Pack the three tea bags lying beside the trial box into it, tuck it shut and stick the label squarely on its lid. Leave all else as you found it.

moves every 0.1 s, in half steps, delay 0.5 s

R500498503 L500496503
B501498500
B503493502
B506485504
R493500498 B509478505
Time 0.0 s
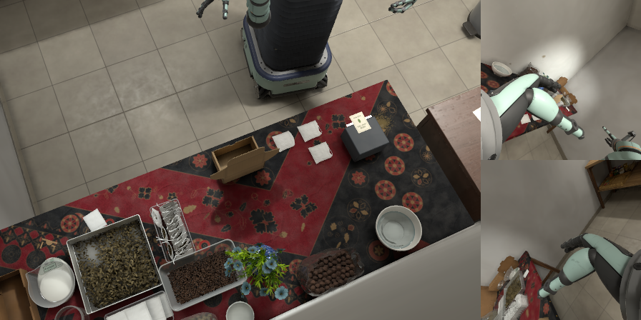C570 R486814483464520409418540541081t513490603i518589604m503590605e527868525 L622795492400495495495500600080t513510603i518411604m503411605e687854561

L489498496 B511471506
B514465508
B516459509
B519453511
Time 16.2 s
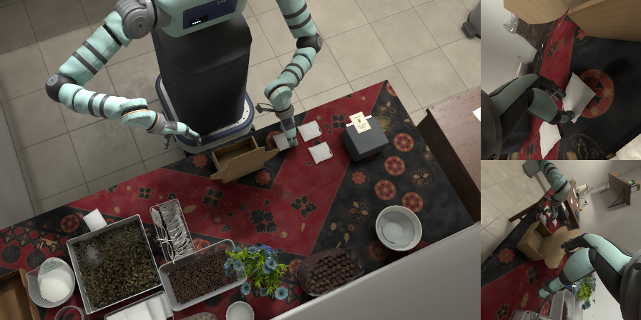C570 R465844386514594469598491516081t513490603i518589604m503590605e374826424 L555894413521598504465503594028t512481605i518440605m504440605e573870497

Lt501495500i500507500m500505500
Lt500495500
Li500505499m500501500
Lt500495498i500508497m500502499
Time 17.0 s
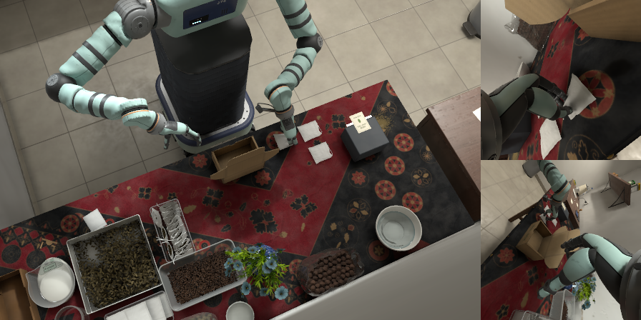C570 R465844386514594469598491516081t513490603i518589604m503590605e374826424 L556894413521598503465504594011t513473605i518447607m504451605e573870497

Lt502493498i500508497
Lt501494498m500502499
Li500507497
Lt501495499i500506498m500502500
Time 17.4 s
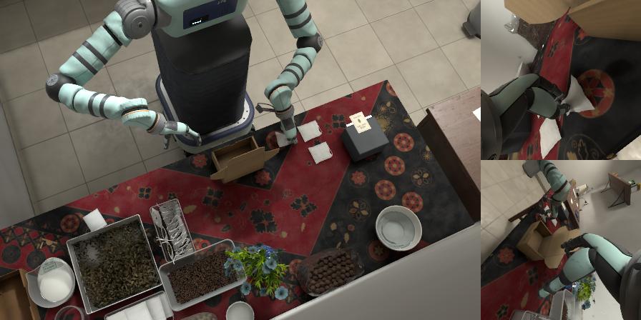C570 R465844386514594469598491516081t513490603i518589604m503590605e374826424 L556894413521598503465504594000t512466603i517454605m504454604e573870497

Lt501496499m500501500
Lt501497499
L500496503i499505498
L500488503
L498470501t500498500i499504499
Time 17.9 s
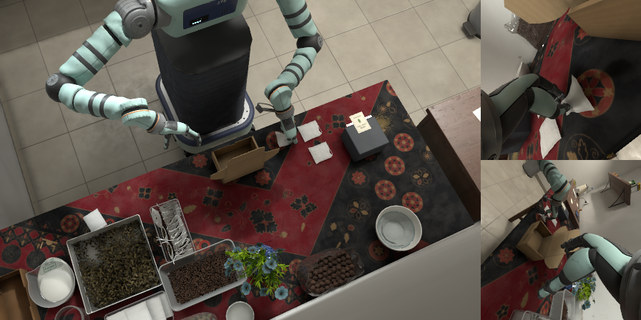C570 R465844386514594469598491516081t513490603i518589604m503590605e374826424 L556894413521598504465504594000t513466603i518454605m503454604e573870497

L494448500t500499500i500503499
L490426498
L486410496499500498500i500503499e475490458
L464414486496500498500e463488447
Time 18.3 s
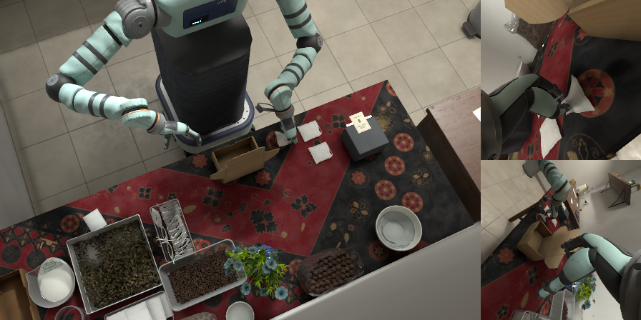C570 R465844386514594469598491516081t513490603i518589604m503590605e374826424 L556894413521598504465504594000t513467603i518454605m503455605e573870497

L436430473492500496500e447490440
L415456464488500495500e444488443
L403480459484500493500e449484449
L397494456484500493500e452480452
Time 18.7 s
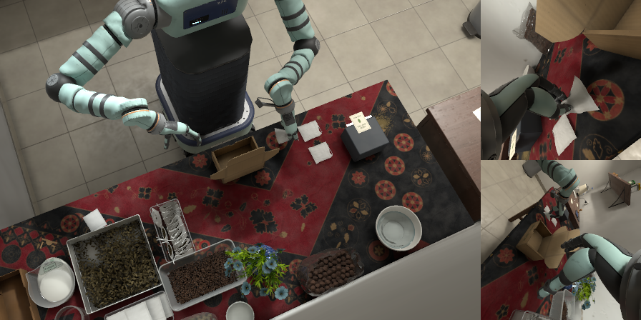C570 R465844386514594469598491516081t513490603i518589604m503590605e374826424 L554881412521598504465504594000t512468604i518455605m503455604e570870494

L397498456484502493500e450476453
L401500458485502494500e450474459
L410504461486500496500e449472462
L427506470490500498500i500503499e459474469
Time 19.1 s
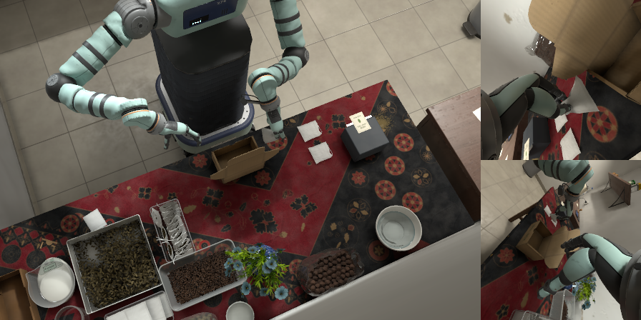C570 R465844386514594469598491516081t513490603i518589604m503590605e374826424 L539868405524597497465512593000t512468604i518455605m503455604e559867482

L451510479t501497499e477476475
L473508489498502501500e491482484
hold
Lt501498499
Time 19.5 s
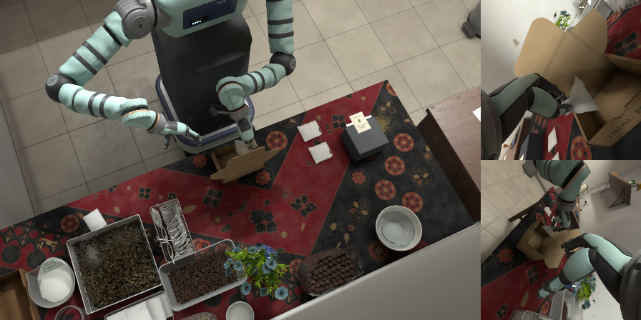C570 R465844386514594469598491516081t513490603i518589604m503590605e374826424 L516869395529595486466524591000t512468604i518455605m503455604e547863471

hold
hold
hold
hold
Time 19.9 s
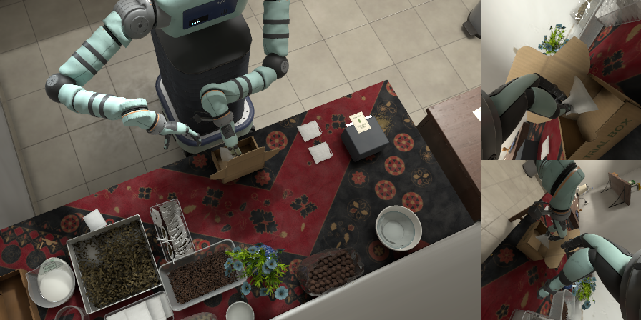C570 R465844386514594469598491516081t513490603i518589604m503590605e374826424 L507871390530594483467527590000t512468604i518455605m503455604e540858466

L503498503
hold
hold
hold
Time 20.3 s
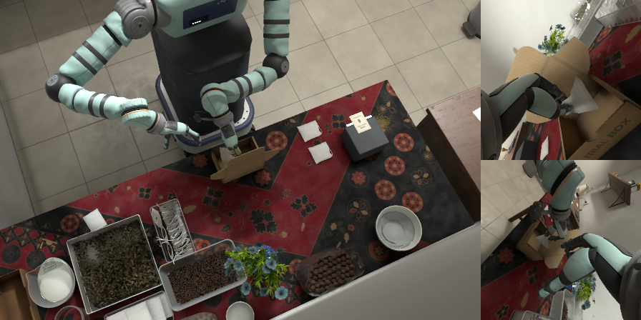C570 R465844386514594469598491516081t513490603i518589604m503590605e374826424 L507871391530594483467527590000t513468604i518456605m503455604e540858466

hold
hold
hold
hold
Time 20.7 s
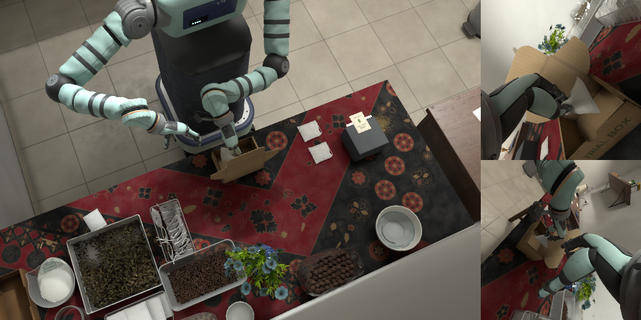C570 R465844386514594469598491516081t513490603i518589604m503590605e374826424 L507871391530594483467527590000t513468604i518456605m503455604e541858466

hold
hold
L503518500
L505542496
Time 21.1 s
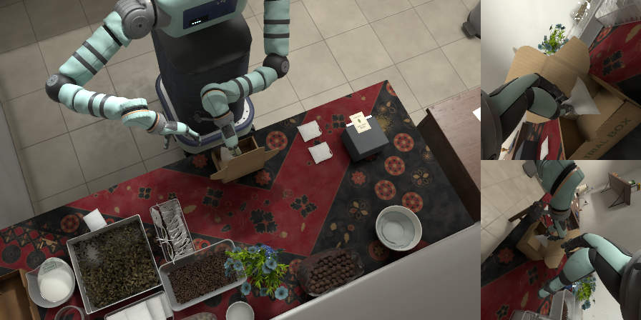C570 R465844386514594469598491516081t513490603i518589604m503590605e374826424 L507871391530594483467527590000t512468604i518456605m503455604e541858466

L506554495
L506556495
L503552495e509498498
L502542496e507496496
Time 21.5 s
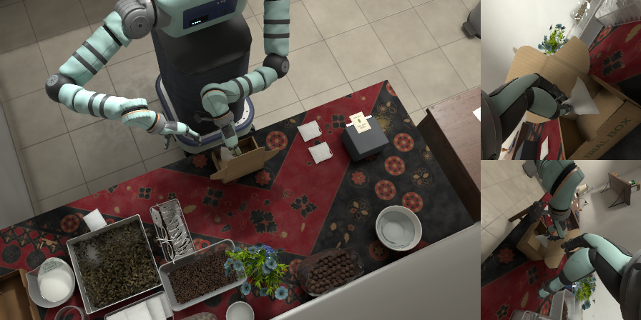C570 R465844386514594469598491516081t513490603i518589604m503590605e374826424 L507871390530594483467527590000t512468603i518456605m503455604e541858466

L503532497
L503524500
L501512502
hold
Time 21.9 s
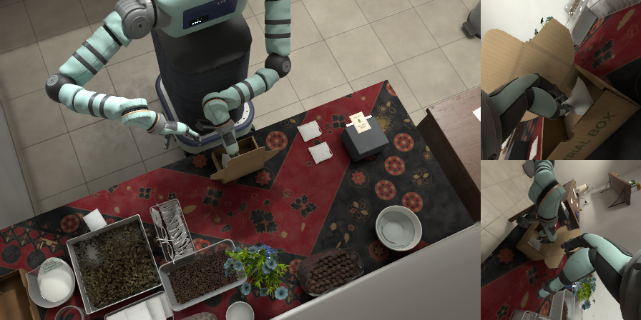C570 R465844386514594469598491516081t513490603i518589604m503590605e374826424 L508884389530594483467527590000t512468604i518456605m503455604e542859468

hold
hold
hold
L503496503
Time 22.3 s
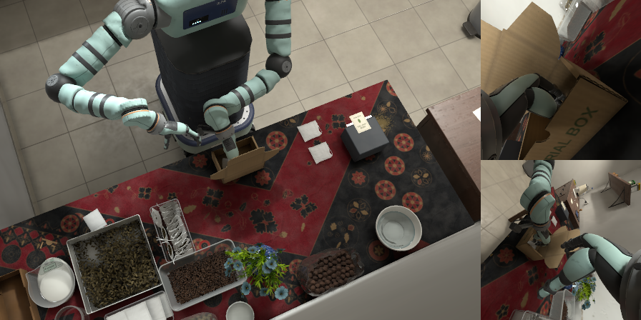C570 R465844386514594469598491516081t513490603i518589604m503590605e374826424 L508892388530594483467527590000t512468603i518456605m503455604e543859468

hold
hold
hold
hold
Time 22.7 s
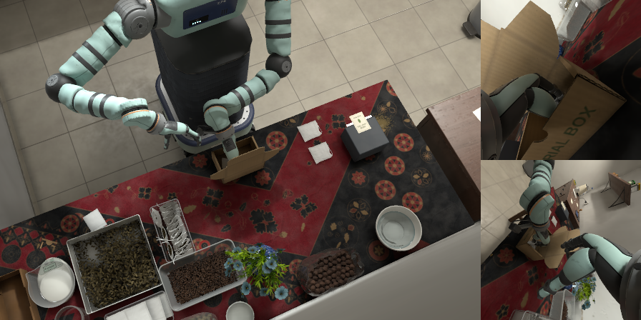C570 R465844386514594469598491516081t513490603i518589604m503590605e374826424 L508892388530594483467527590000t512468603i518456605m503455604e543859468

hold
Lt501500500i500499500m500498501
L500494503t500509502i500489502m500488502
L501492504t500520501i500478501m500478501
L501492504t500522501i500477500m500483500
L502488506m500486499
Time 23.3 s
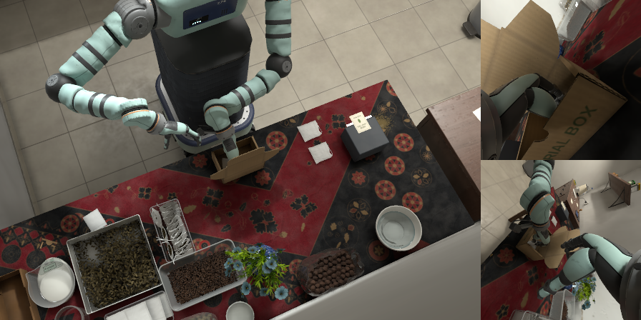C570 R465844386514594469598491516081t513490603i518589604m503590605e374826424 L508892388530594483467527590000t513468604i518456605m503455604e543859468

L504478507
L503462510m500495500
L503444513
L503422519e499494496
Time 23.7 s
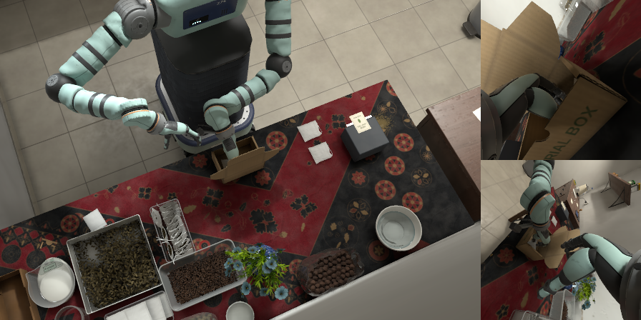C570 R465844386514594469598491516081t513490603i518589604m503590605e374826424 L508891388530594483467527590011t513473605i518449606m503448606e543859468

L511410525e500494497
L545432535e526510515
L581466547e557524533
L603490551e577526548
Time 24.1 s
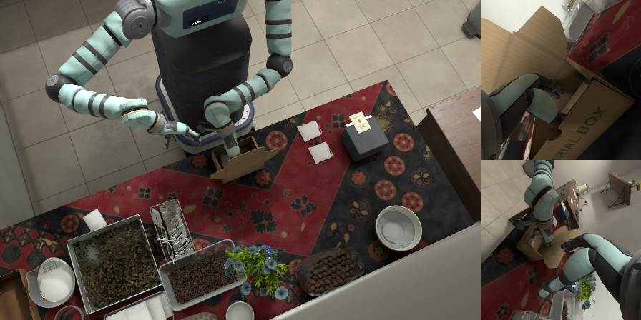C570 R465844386514594469598491516081t513490603i518589604m503590605e374826424 L509887389529594483467527590049t513491605i518430606m503430605e544860468

L612502552e586520558
L612510552503498500500e588510564
L609514552506498500500e588502567
L609520549510498502500e584494568
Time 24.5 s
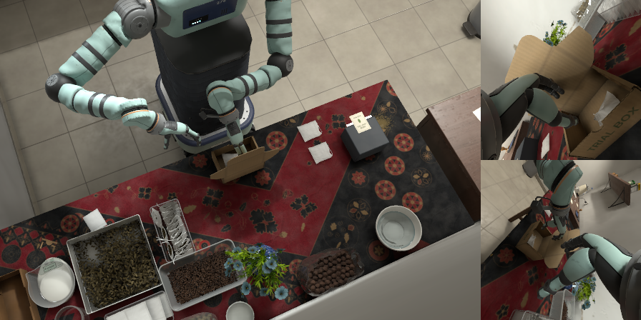C570 R464844386514594469598491516081t513490603i518589604m503590605e374826424 L513870394529594483467527591050t513492605i518430606m503429605e546861470

L609526549515498506500e576488569
L608530548518498509500e571482568
L605534544519498507500e564476566
L600538541518496506500e554474561
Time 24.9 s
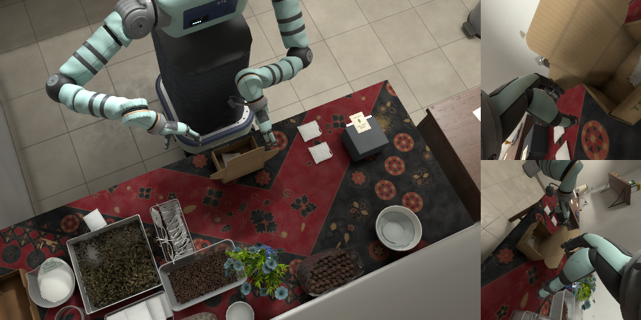C570 R465844386514594469598491516081t513490603i518589604m503590605e374826424 L537871405529594483467526591050t513492605i518430606m503429605e565865482

L588542539515498506500
L556544526508498504500
L526540512
L507522505500500500500
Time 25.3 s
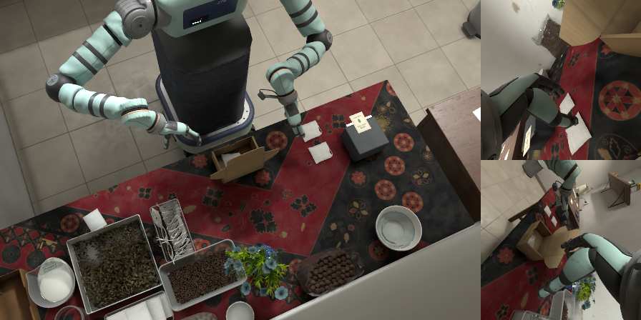C570 R465844386514594469598491516081t513490603i518589604m503590605e374826424 L561877416525597493465516592050t513492605i518430606m503429605e583863498

hold
L498498501
hold
Lt500499500i500502500m500503500
